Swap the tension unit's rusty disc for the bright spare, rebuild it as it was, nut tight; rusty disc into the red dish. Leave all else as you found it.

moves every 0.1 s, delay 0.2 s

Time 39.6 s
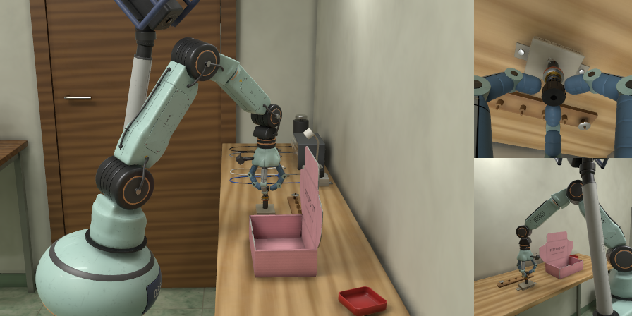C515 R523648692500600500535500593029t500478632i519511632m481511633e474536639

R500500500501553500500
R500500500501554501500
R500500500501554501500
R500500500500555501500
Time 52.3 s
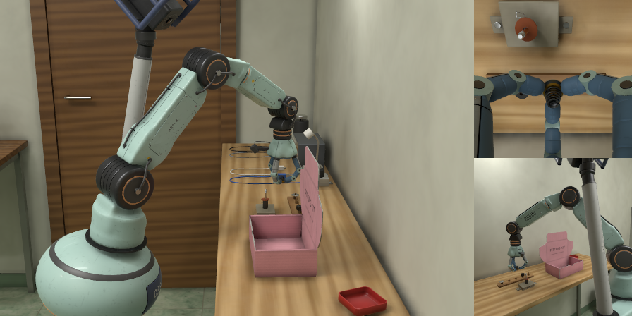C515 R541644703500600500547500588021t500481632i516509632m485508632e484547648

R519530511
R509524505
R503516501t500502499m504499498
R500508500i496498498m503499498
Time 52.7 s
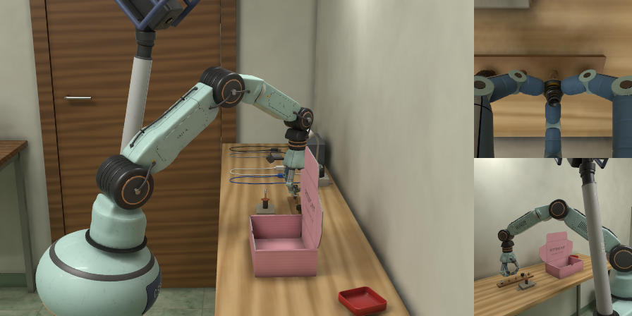C515 R550656709500600500547500588021t500481632i516509633m485509632e491558655

hold
hold
hold
R500501500
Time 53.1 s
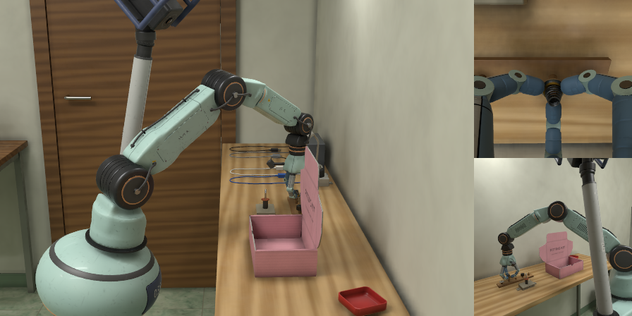C515 R550658709500600500547500588020t500481632i516509633m485509632e492559655

hold
R500503500
R500506500
R500506500
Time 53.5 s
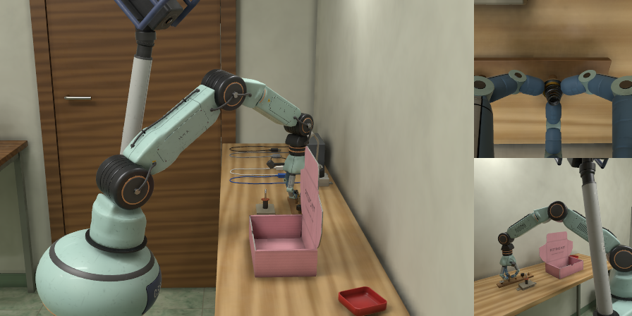C515 R550659709500600500547500588020t500481632i516509633m485509632e492559656

R501505500
hold
R500501500m502498499
hold
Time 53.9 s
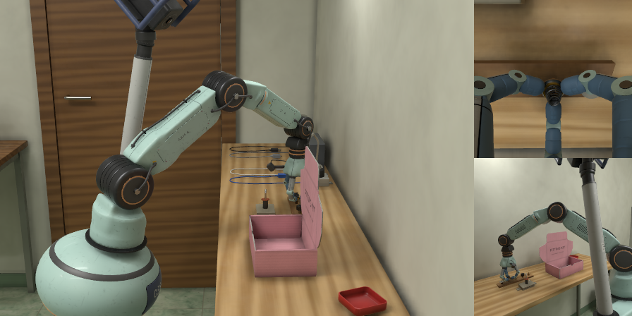C515 R550661709500600500547500588020t500481632i516509633m485509632e492560656

hold
Ri498499499
Rt500501500i499500500m501500500
Rt500499500i501501500m499501500
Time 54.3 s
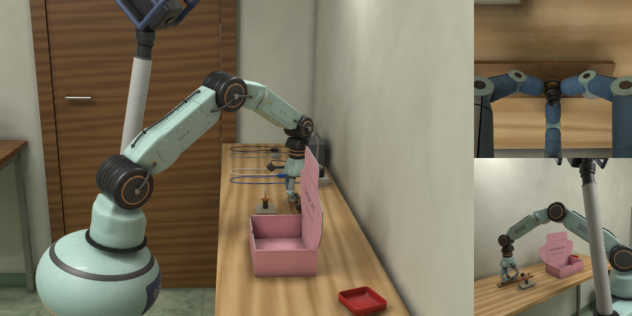C515 R550661709500600500547500588020t500481632i516509633m485509632e492560656

Rt500496500i503502500m497502500
Rt500495500i505502500m496502500
Ri504502500m496502500
hold
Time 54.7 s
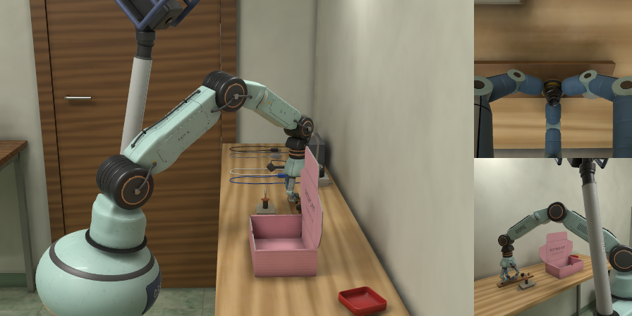C515 R550661709500600500547500588026t500478632i518510633m483510632e492560656

hold
R500499500
R500490500
R499481499
R495475497
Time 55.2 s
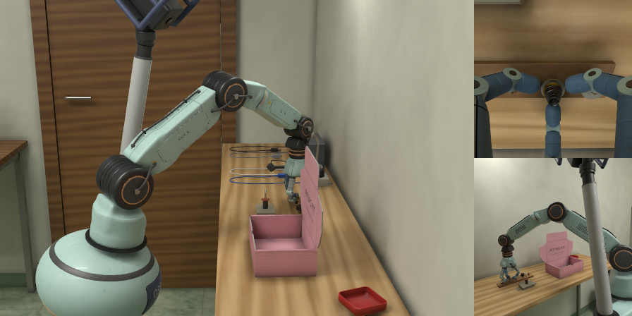C515 R550659709500600500547500588031t500476632i520511633m480512632e492559656

R489471493
R477473486
R465478480
R459484476
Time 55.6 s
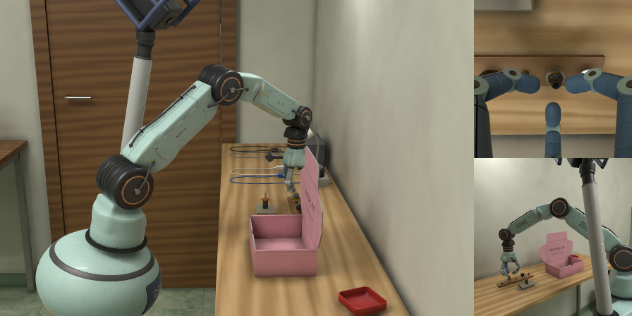C515 R547649707501600500547499588031t500476632i520511633m480512632e486550651

R458491475
R461502477
R469512481
R483518490
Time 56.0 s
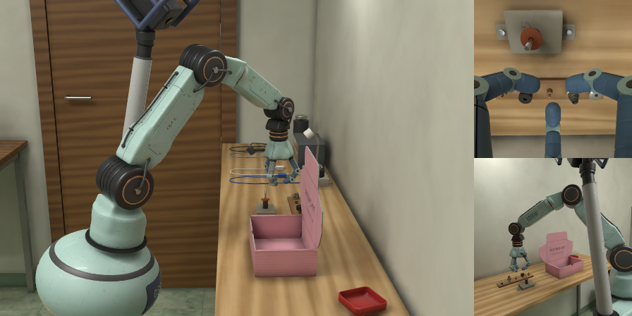C515 R528644695501600501547499588031t500476632i520511633m480512632e475537640

R495522497
R500522500
R500517500
R500509500
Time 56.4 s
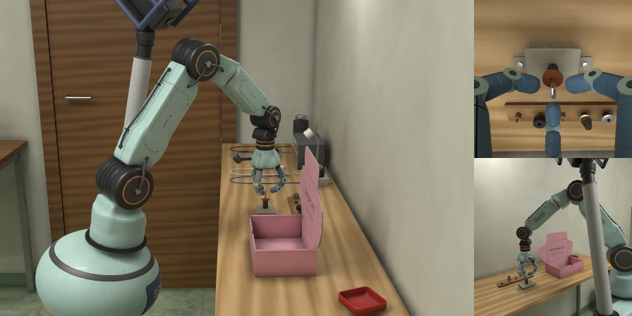C515 R523653692500600500547500588031t500476632i520511633m480512632e475538641

hold
hold
R500500500
Rt500506500i495498500m504498500
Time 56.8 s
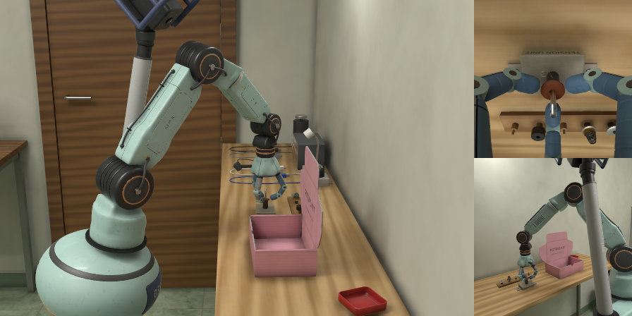C515 R523655692500600500547500588031t500476633i520511633m480512632e476538641

hold
Ri495497500m504498500
Rt500504500i495497500m504497500
Rt500498500i500499500m504497500
Rt500500499i497498498m502499499
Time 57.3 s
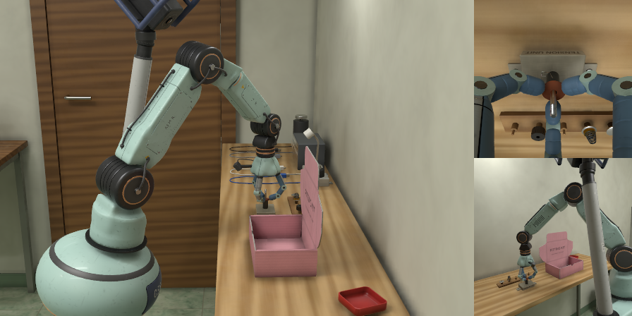C515 R523655692500600500547500588021t500482633i516509634m484509633e476538641

Rt500502498i495497496m504498497
Rt500502499i496498497
Rt500501499m502499498
Ri497498498
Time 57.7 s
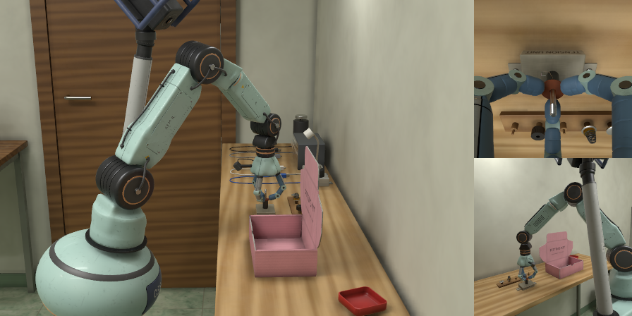C515 R523655692500600500547500588021t500481632i516509633m484509633e476538641

hold
hold
R500493500
R500486500
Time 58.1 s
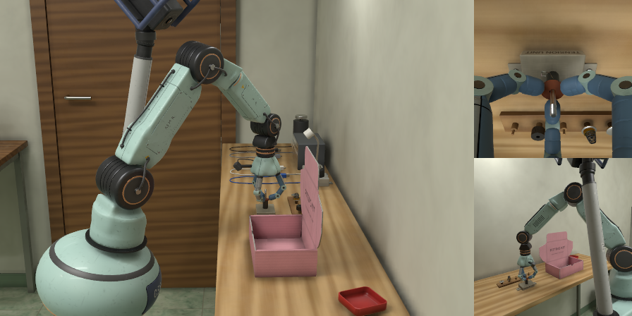C515 R523655692500600500547500588021t500481632i515509632m484509632e476538641

R500483500
R500483500
R500483500
R501482500
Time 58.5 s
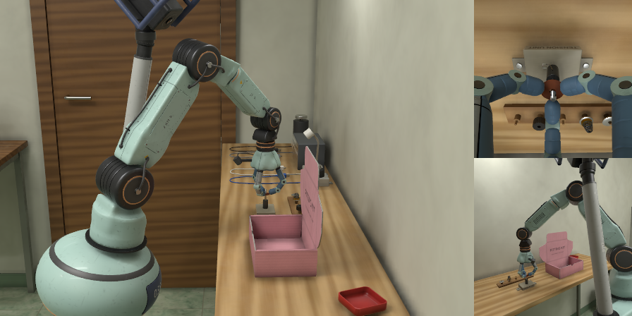C515 R523648692500600500547500588021t500481632i515509632m484509632e474536639

R508477499502499498500
R518471498504498494500
R527464495506497491500
R532460493507496488500
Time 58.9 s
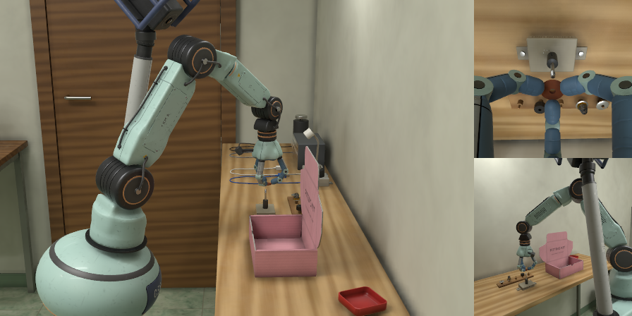C515 R529636692506600505545493589021t500481632i515508632m484509632e471533635

R534458490507495486500
R533457486506495485500
R532457483505495485500
R530459481503495485500
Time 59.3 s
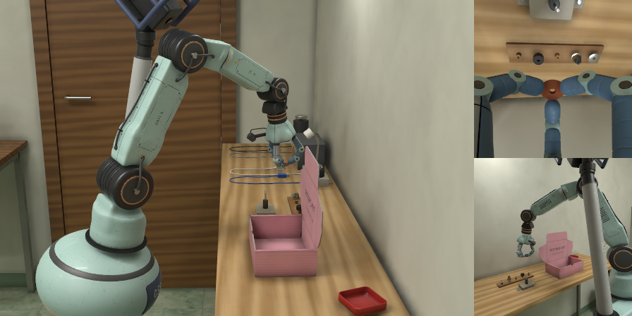C515 R542620688523596515537477590021t500481632i515508632m484509632e465529627

R529458477502495485500t500502499
R527460475500495485500m503499498
R526461471499495484500
R523464468497495485500i496498498
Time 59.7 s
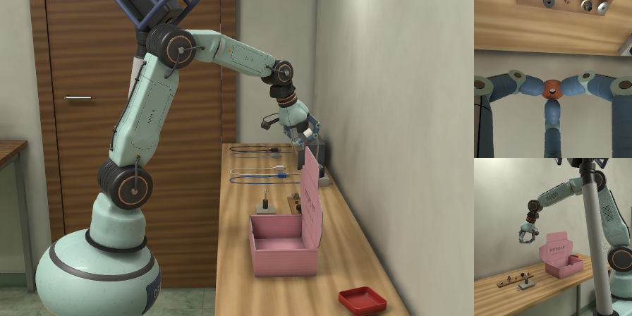C515 R556602679542588521523467592021t500481632i515508632m484509632e458525620

R522466463494495486500
R521468459493495487500
R519473456491496488500i496498497m504498498
R517478454489497489500
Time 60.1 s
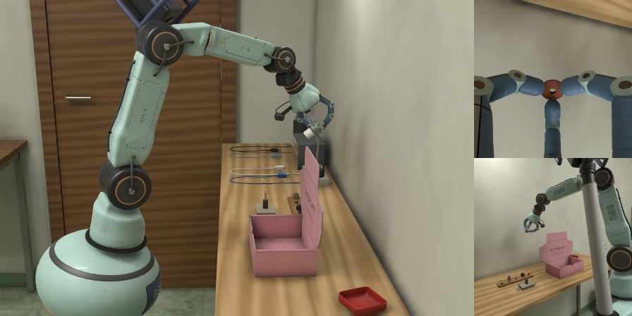C515 R568585661559578520506471595021t500481632i515508633m484509632e452523615

R515482452488497492500
R513485449487497494500t500503499
R512488447487498495500i496498498
R510491447487499497500m504499498
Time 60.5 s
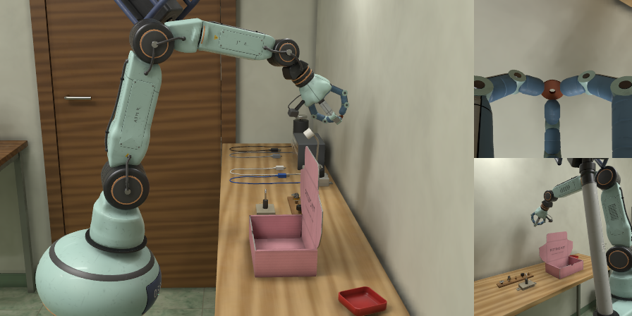C515 R575577639568573510498488599021t500481632i515509632m484508632e449522613

R508493446486500499500
R506495445486500501500
R504498445486500502500
R503499444486500503500
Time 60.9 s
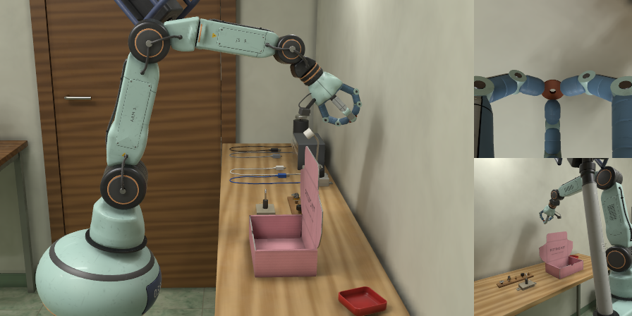C515 R579574615568573497496508600021t500481632i515509632m484509632e449522612

R501502446487499505500
R500505445487499507500
R499510445488499509500
R499514446490499511500
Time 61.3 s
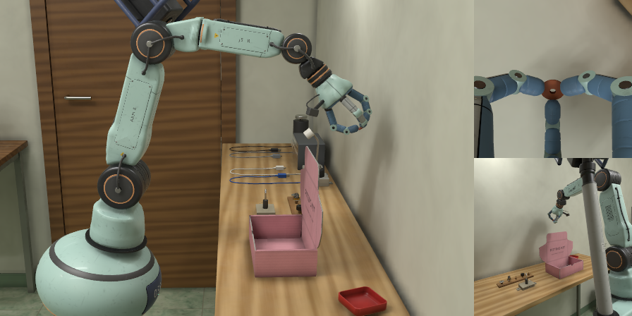C515 R580575590563576484493526596021t500481632i515509632m484509632e453523611

R499521449492499512500
R499528453493499513500
R499534457495498515500
R499539461498497516500
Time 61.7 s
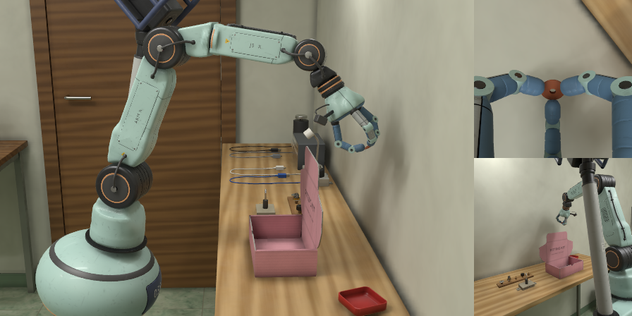C515 R579584571550583477486534593021t500481632i515509632m484509632e463527607

R499544465501497516500
R499547471502497515500
R498549476504497515500
R497551480505497514500
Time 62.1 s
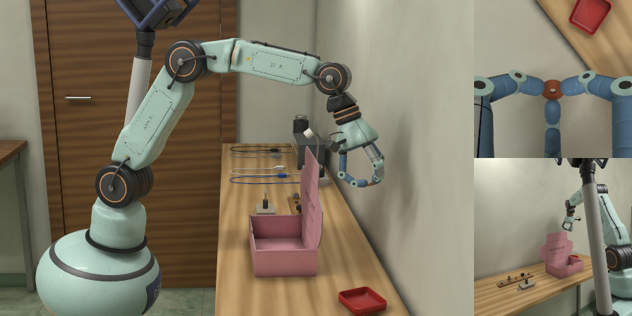C515 R578603555530593479473529592021t500481632i515509632m484509632e478536599

R497554483507497513500
R497555487508497513500
R496553491508497511500
R496550494507498509500
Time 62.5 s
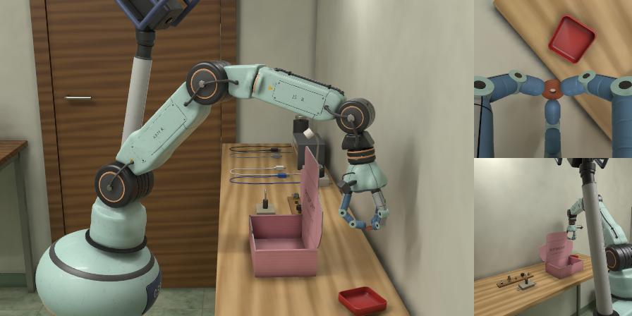C515 R576629548508599491463511592020t500481632i515509632m484509632e491549590

R497539497505499506500
R498528499503499503500
R499514500
hold
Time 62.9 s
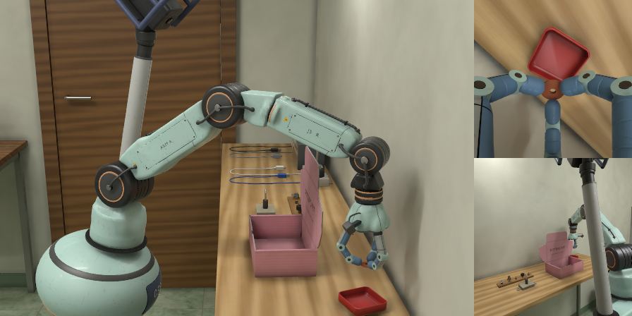C515 R575644547501600498461502592020t500481632i515509632m484509632e498558585

hold
hold
R500506500
R499514501
R498522501
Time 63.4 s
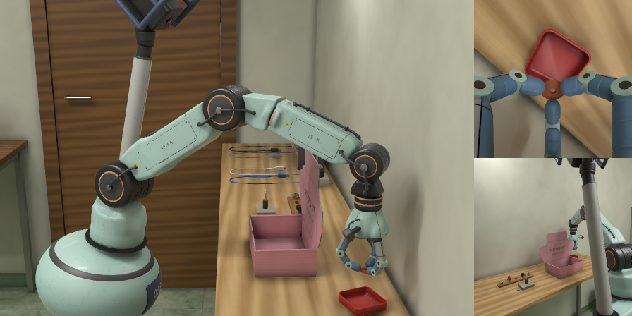C515 R575646547501600498461503592020t500481632i515509632m484509632e499559585

R498526501
R498526501
R499523501
R499518501
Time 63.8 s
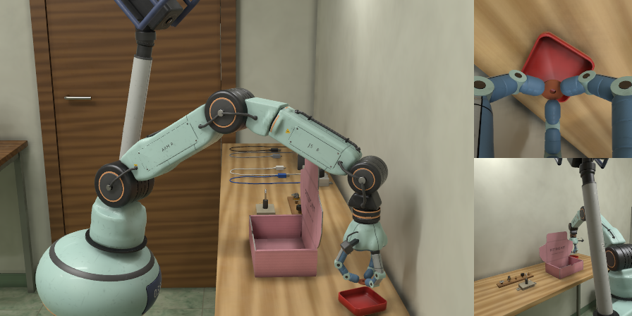C515 R574656547501600498461502592020t500481632i515509632m484509632e500561584

R500511500
R500505500
hold
hold
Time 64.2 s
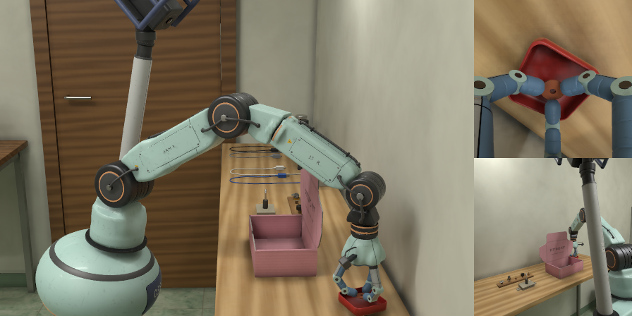C515 R573661547501600498461502592020t500481632i515509632m484509632e501563584

R500500500t500502498i497498498m503499499
Rt500501500i499499500m501500500
Rt500499500i501501500m499501500
Rt500496500i503502500m497502500
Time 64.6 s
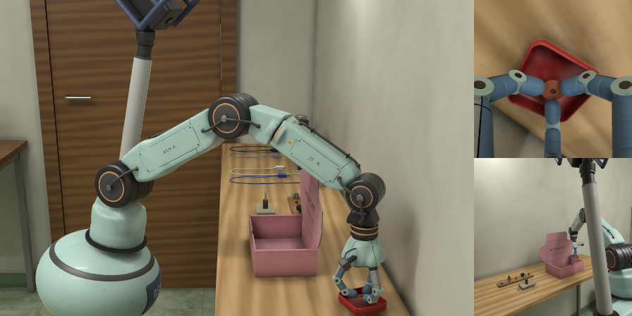C515 R573662547501600498461503592021t500481632i515509633m484509633e501563584

Rt500494500i505503500m495503500
Ri505503500
hold
hold
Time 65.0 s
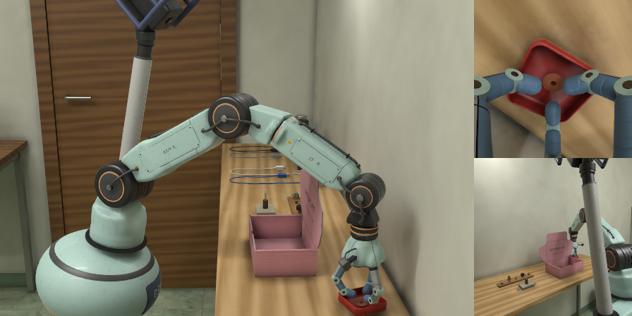C515 R573662547501600498461503592030t500476632i519511633m480511632e501563584

R500499500
R500492500
R500486500
R499490500
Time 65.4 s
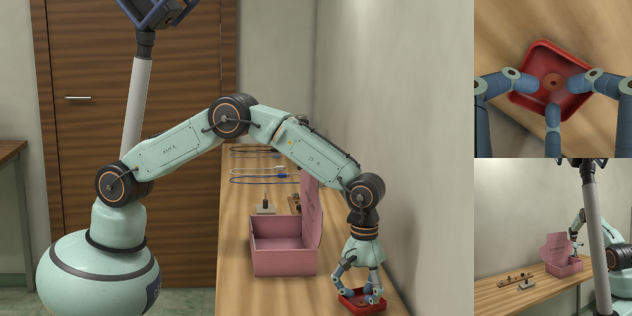C515 R574659547501600498461503592033t500475632i521512633m479512633e501563584

hold
hold
R501489500
R501475500499500500500
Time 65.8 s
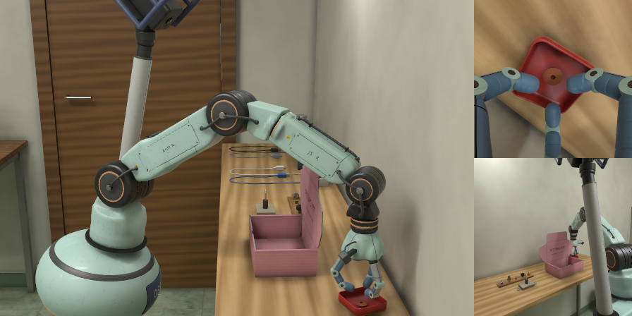C515 R573658547501600498461503592033t500475632i521512633m479512633e500562584

R502461499497501497500
R504453498494501494500
R505447499492501492500
R505447502492501490500
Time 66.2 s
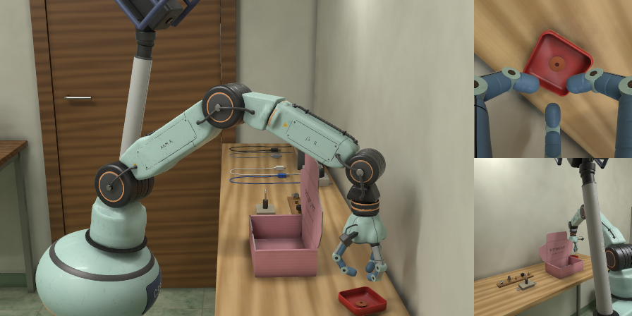C515 R575639547507599491462511592033t500475632i521512633m479512633e496554587

R505446506492501489500
R504445509492501489500
R503448513493501489500
R503449518495501489500
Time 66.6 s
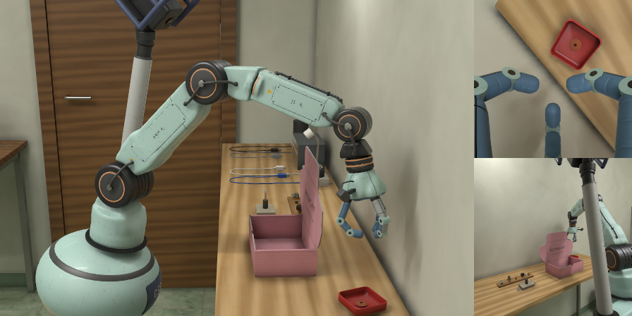C515 R577615549524595480467528590033t500475632i521512633m479512633e485542595

R502450523496501488500
R501452527496501487500
R501456533498500487500
R502459537500500488500
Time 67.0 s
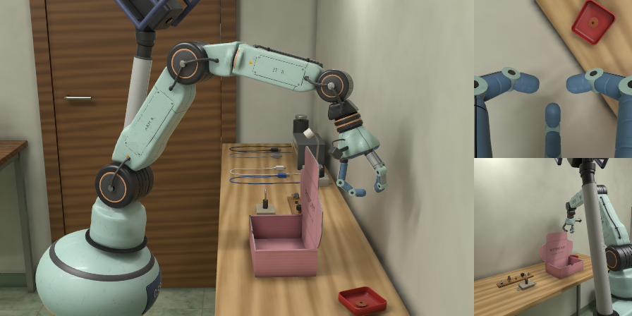C515 R579596558538589474474538589033t500475632i521512633m479512633e472532603

R501465540502500489500
R501469544504499488500
R501473548505499489500
R501478549507500490500
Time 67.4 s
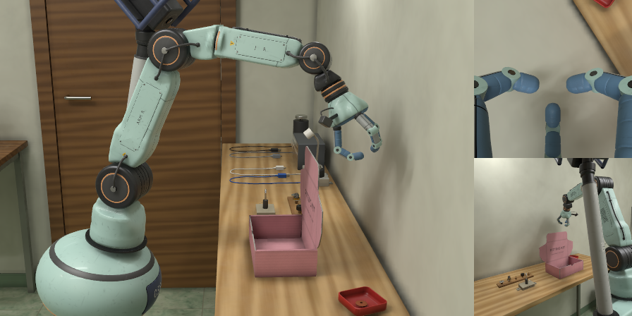C515 R579578578556580477481539590033t500475632i521512633m479512633e460526609

R502483551509499491500
R502487552510499493500
R501492553511499495500
R501494555513499495500
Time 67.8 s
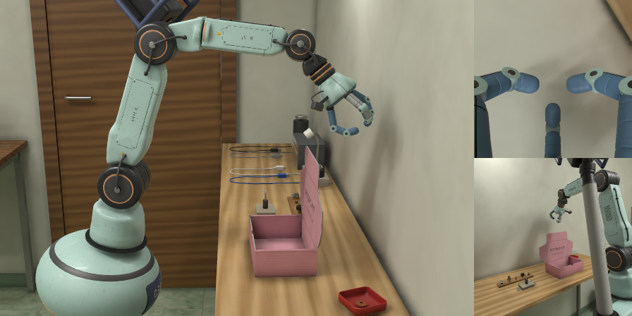C515 R580571598564575485485531594033t500475632i521512633m479512633e452523612

R500497555513500496500
R500500555513500498500
R500502555514500500500
R499505554514500501500
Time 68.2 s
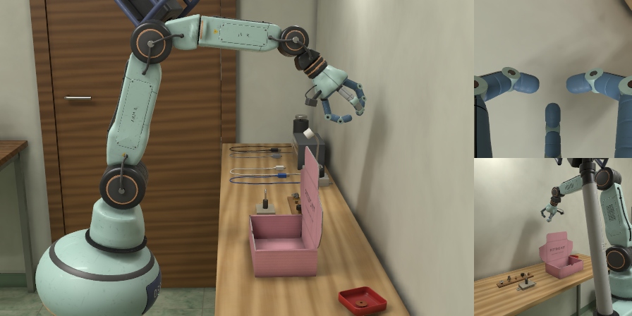C515 R579570626568573500487512598033t500475632i521512633m479512633e450523613

R499508554513501502500
R498511554513501504500
R498514553513502506500
R498517552512503507500
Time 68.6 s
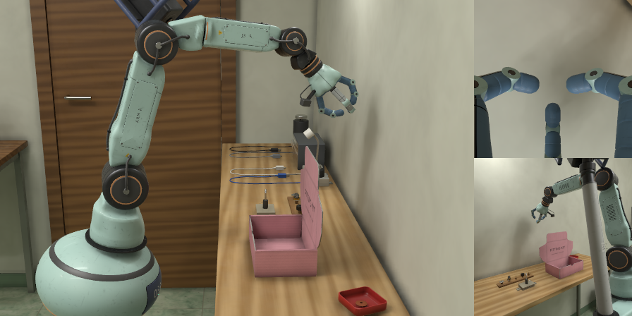C515 R578573647566574511489495599033t500475632i521512633m479512633e453523614

R497521551511504508500
R497525550510504510500
R496528547508505511500
R496532544506506512500
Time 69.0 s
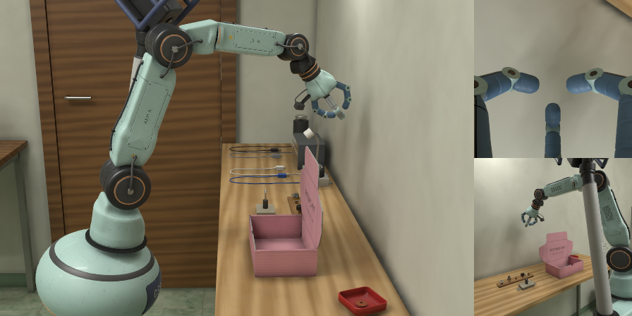C515 R576583672555581520499477597033t500475632i521512633m479512633e462526620

R494535543505506513500
R493537541504506514500
R492538537502506513500
R490541536501507513500
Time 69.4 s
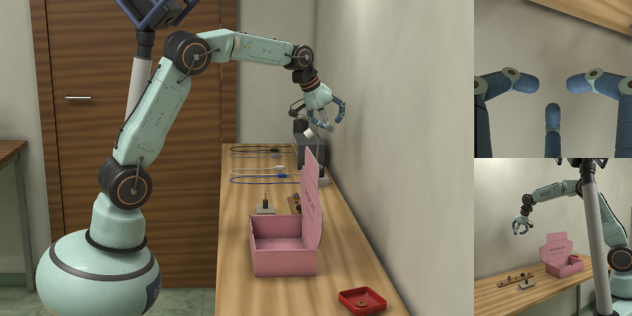C515 R572597688543588520512473595033t500475632i521512633m479512633e472533629

R488541534500507513500
R487542532499507513500
R485543530498507513500
R483543529497507512500
